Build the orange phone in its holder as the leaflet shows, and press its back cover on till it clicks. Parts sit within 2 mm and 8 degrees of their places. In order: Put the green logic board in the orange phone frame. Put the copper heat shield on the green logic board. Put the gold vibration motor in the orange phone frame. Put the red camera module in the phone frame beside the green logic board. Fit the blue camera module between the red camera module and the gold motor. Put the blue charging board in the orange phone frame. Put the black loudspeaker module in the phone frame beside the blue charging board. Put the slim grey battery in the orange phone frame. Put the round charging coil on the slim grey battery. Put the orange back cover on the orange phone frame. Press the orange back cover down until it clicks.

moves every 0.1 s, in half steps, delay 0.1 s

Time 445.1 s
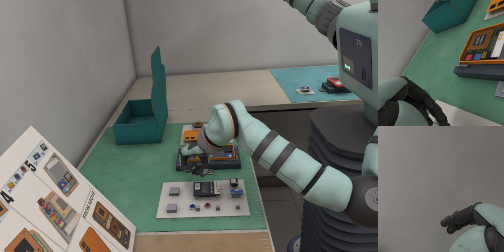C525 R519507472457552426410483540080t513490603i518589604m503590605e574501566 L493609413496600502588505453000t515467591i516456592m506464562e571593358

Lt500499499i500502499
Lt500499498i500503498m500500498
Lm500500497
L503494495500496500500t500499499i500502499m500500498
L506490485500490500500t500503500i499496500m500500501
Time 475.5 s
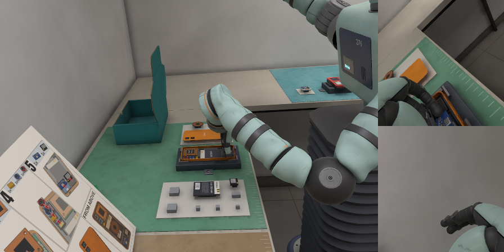C525 R519507472457552426410483540080t513490603i518589604m503590605e574501566 L518612438507599490496491401015t514480591i515443592m505462554e560592374

hold
hold
hold
Lt500498499i500502499
Lt501500500i500501500
Lt500501500i500499500
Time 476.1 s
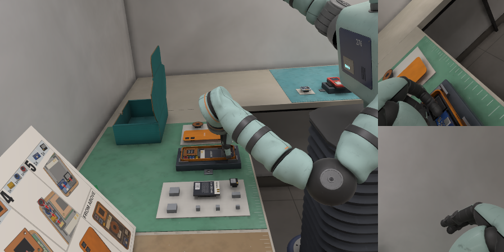C525 R519507472457552426410483540080t513490603i518589604m503590605e574501566 L517613438508599491496491400015t514480591i514442592m505462554e561593374

Lt500502500i500498500
Lt499503500i500496500
Lt499503500i499495500m500501504
Lm500500505
Lm500500505
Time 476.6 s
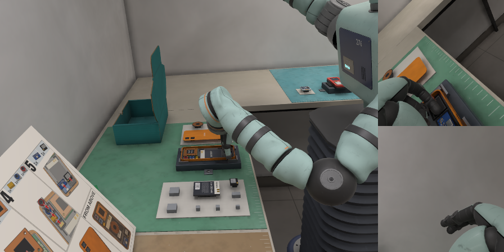C525 R519507472457552426410483540080t513490603i518589604m503590605e574501566 L517613438508599491496491400020t514484591i514438592m505463556e561593374

L503492500i500500499m500500504
L503484500m500501503
L502478499m500501502
L502474499
L503478500m500500501e493494504
